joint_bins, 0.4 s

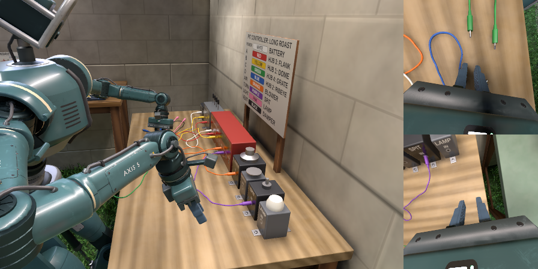R joints 70 73 -74 123 65 -75 51, 449 -301 138, 41 1 -91, 2 -100 0, 26. L joints 25 69 -36 99 90 -86 -99, 369 363 20, -15 -31 -94, -89 46 -1, 17. Torso joints 403. Base. Camera 355 -827 579, 17 90 -40, 98 -18 1

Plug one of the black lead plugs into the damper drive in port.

128 128 128 128 128 128 128 60 131 123 126 124 125 127 128 39 128 128 128 128
